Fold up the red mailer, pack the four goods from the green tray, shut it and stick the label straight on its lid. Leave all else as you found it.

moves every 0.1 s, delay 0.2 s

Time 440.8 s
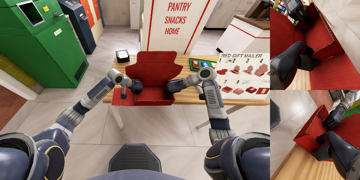C552 R562621339501596527400502497003t515538624i524556624m505556622r490544556l478541551e601609265 L505627344498598520401501484000t514462624i520449624m504449625r487449621l472449609e423605289 E500552

R500503499 L490501500500505501500i500505498m500504498
L490501500500503501500t501491497i500505498m500504498r501502499
L493501501t500497499i500501499m500502499r500501500
L496501501500500500500t501500500i500498501m500499500r500501500l500501499
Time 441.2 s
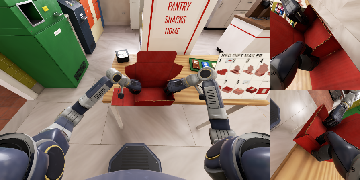C552 R562621338501596527400502497003t515538624i524556624m505556622r490544556l478541551e600609265 L502627343498598521400500491000t514462624i521449624m504448626r487447622l472447610e421605288 E500552

Lt500501500i500496501m500498500r500499499l499499500
Lm500497500r500499499
Rt505531484i496484492 Li500497500m500498500l500500499
Li500497500
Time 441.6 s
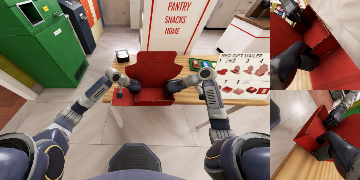C552 R562621338501596527400502497003t515538624i524556624m505556622r490544556l478541551e601609265 L502627343498598521400500492003t514465624i521447624m504446625r487445621l472445610e421605288 E500552

Lt501499499
Lt501502499i500495501m500498500r500497500l499499500
Li500494501l499498500
L499501500t501502499
Lt500501500i499494501
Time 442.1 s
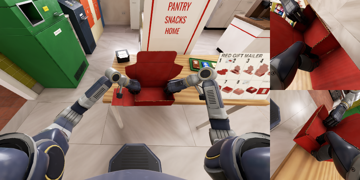C552 R562621338501596527400502497003t515538624i524556624m505556622r490544556l478541551e601609265 L501627343498598521400500491007t515466624i521445624m504444625r487444621l473444609e421605288 E500552

Lt500503501i499491502m500493500r500494500l500493500
L500498499i500490502m500494500l500493500
L500493499t500504501i501487502m500493500r501493500l501492500
Ri496483492m500494497 L501482499m500496500l500494500
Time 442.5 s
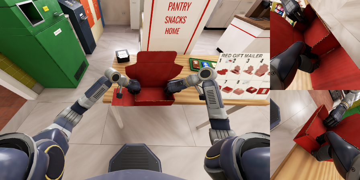C552 R562621338501596527400502497003t515538624i524556624m505556622r490544556l478541551e601609265 L501627343498598521400500491014t515469624i520440625m504440625r487439621l472439609e421605288 E500552

L501472499t500503500i501498500m500496500r501496500l500495500e498485513
L500468499t500504500i500501499m500496500r500496500l500495500e498482515
L500467499t500504500m500496500e499483514
L500468499t500505500i500498500m500496500r500496500l500496500e501483514
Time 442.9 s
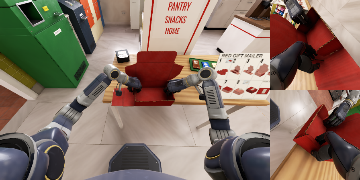C552 R562621338501596527400501497003t517538624i528555624m506556622r490543556l478541551e601609265 L501618343498598521400500491025t515472624i521430626m504434625r488433621l473431609e420599292 E500552

L500470499
Rt503532484i492483491m500495498 L500482499
L500494499
R500503499
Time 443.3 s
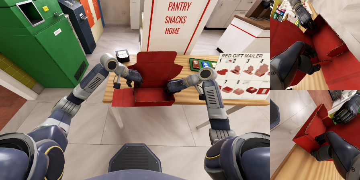C552 R562621338500596527400501497003t517538624i528555624m506556622r490543556l478541551e601609265 L501605343498598521400500491033t515477624i521429626m504429625r488429621l473427609e421593297 E500552

Ri490482491
L500500498500499499500t500502500i500498500m500498500r500498500l500498500
L499501490500493496500
Rt504532484i497483492 L497502482499488492500t500503500i500497500m500497500r500497500l500497500
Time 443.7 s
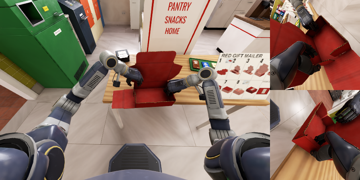C552 R562621338501596527400501497003t516538624i525555624m506557622r490544556l478541551e601609265 L501605343498598521400500491034t515478624i521429626m504429625r488428621l473426609e421593297 E500552

L496502478499486491500
L497502477499485490500t501503500i500497500m500497500r500497500l500497500
L497502476499485490500
L497502477499485491500t500503500i500497500m500497500r500497500l500497500
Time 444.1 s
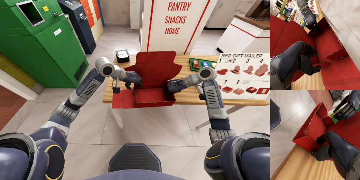C552 R562621338501596526400502497003t516538624i521556624m506557622r490544555l478541551e601609265 L501605335506598520404511473040t514480624i521426626m504426626r488425621l473423609e418604287 E500552

L497502477499485491500t500503500e502524468
L497502477499485490500t500503500i500497500m500497500r500497500l499497500e506524464
L497502477499485490500t500503500
L497504478498486491500i500498500m500497500r500497500l500497500
